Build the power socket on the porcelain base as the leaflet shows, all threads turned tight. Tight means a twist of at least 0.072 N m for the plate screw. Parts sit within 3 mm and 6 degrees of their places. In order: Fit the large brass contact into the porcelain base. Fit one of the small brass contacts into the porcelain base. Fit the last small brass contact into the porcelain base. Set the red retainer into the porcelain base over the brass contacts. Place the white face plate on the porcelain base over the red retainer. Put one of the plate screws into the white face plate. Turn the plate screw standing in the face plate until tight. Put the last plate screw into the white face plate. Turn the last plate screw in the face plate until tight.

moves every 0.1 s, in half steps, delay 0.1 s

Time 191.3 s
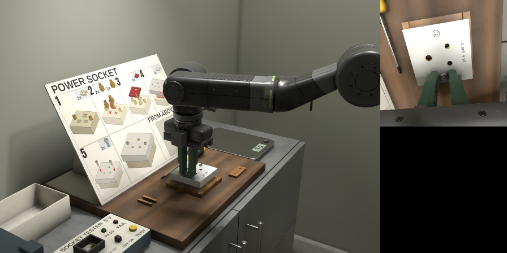C521 R502620478500600500587500451015e583545435

R502498499501384502500
R502498499501384502500
R504496499500382500500
R504498499500386500500
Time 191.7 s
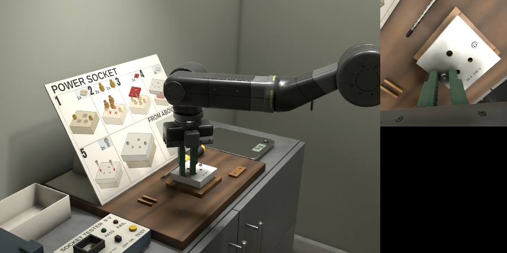C521 R502620478500600500593500536015e583545435

R503498501500404500500
R503498501500426500485
R502498499500460500500
R502498499500488500500
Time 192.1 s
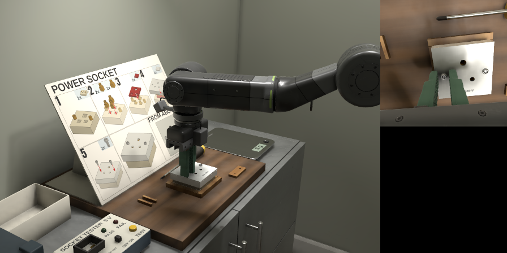C521 R502620478500600500552500586015e583545435

R502498499500498500500
hold
hold
hold
hold
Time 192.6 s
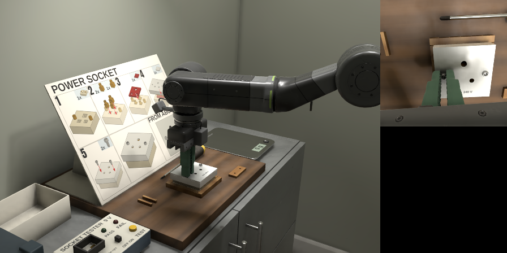C521 R502620478500600500550500587008e583545435

R502498499500530500500
R502498499501562502500
R502498499501588502500
R502498499500606500500
